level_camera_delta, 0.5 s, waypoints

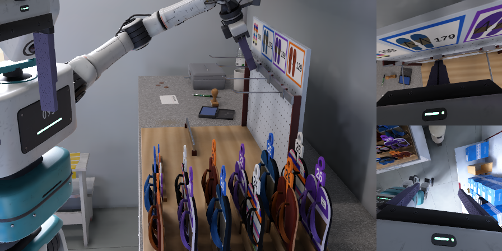R -231 228 611, 0 100 0, -28 0 -96, 128. L 210 355 1470, 41 90 17, 10 14 -98, 3. Base. Camera 1572, 0 36 93, 100 -1 0

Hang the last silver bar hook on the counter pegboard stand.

R500500500 L500501500500500500516 B500500500
